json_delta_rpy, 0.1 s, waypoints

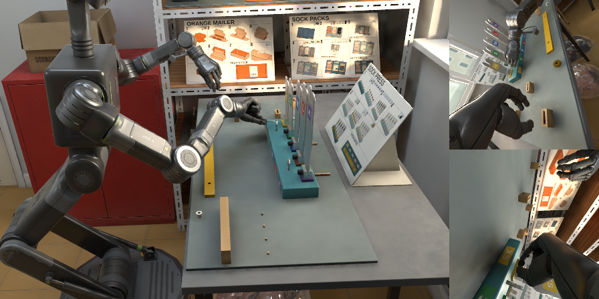R 594 150 76, 86 -4 -51, 6 100 1, 3, tips 15 33 124, 16 59 125, 7 44 65, -9 41 57, -21 38 54. L 428 436 115, 31 7 -95, -45 89 -8, 27, tips 15 -26 125, 24 -68 125, 6 -68 126, -10 -40 66, -21 -39 60. Base. Camera 332 -1367 807, 7 87 -48, 99 -10 -4

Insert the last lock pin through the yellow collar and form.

{"right": {"position": {"x": 30.1, "y": 11.8, "z": -4.4}, "rotation": {"roll": 0.2, "pitch": -0.3, "yaw": -0.2}, "grip": 0.00, "thumb": {"thumb_x": 1.1, "thumb_y": 9.5, "thumb_z": -2.6}, "index": {"index_x": 1.4, "index_y": -9.4, "index_z": -3.3}, "middle": {"middle_x": -0.1, "middle_y": 0.0, "middle_z": -0.1}, "ring": {"ring_x": -0.2, "ring_y": 0.2, "ring_z": -0.6}, "little": {"little_x": 0.2, "little_y": 0.8, "little_z": -0.4}}, "left": {"position": {"x": -0.2, "y": -0.3, "z": 0.3}, "rotation": {"roll": -0.4, "pitch": 0.2, "yaw": 0.1}, "thumb": {"thumb_x": 0.1, "thumb_y": 0.6, "thumb_z": 0.0}, "index": {"index_x": 0.0, "index_y": -0.5, "index_z": 0.0}, "middle": {"middle_x": 0.1, "middle_y": -1.4, "middle_z": 0.2}, "ring": {"ring_x": 0.0, "ring_y": 0.1, "ring_z": 0.0}, "little": {"little_x": 0.5, "little_y": 0.8, "little_z": -0.7}}, "base": {"forward": 0.0, "left": -0.1, "turn_left": 0.0}}
